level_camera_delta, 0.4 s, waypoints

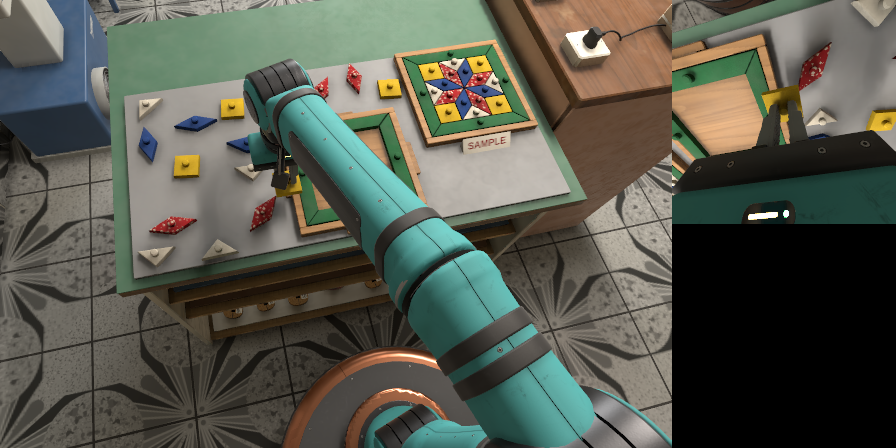R -57 727 424, -1 100 -1, -97 -1 -23, 12. Base. Camera 815, 4 91 41, 100 -5 0

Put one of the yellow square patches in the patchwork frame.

R579518496500500499488 B500500500
